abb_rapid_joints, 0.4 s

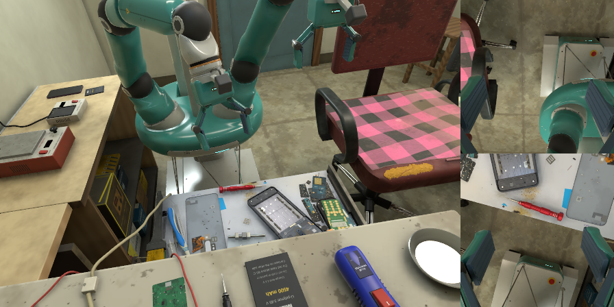R joints -38 40 65 -25 65 26, 564 76 130, 39 15 -91, 30 -95 -3, 87. L joints -6 22 48 -21 110 -1, 476 303 227, 0 0 -100, 0 -100 0, 96. Torso joints 278. Camera 1025 52 498, -75 4 -66, 13 99 -9
T_ROB_R: MoveAbsJ [-38.3,39.7,65.4,-24.8,64.7,26.0], vmax, fine, tool0;
T_ROB_R: g_MoveTo 87.0;
T_ROB_L: MoveAbsJ [-5.9,22.5,48.0,-21.3,110.2,-1.5], vmax, fine, tool0;
T_ROB_L: g_MoveTo 96.0;
Set_torso [278.1];

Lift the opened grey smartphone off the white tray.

T_ROB_R: MoveAbsJ [-36.5,49.0,64.5,-30.0,45.8,23.9], vmax, fine, tool0;
T_ROB_L: MoveAbsJ [-5.8,22.5,48.0,-21.3,110.2,-1.5], vmax, fine, tool0;
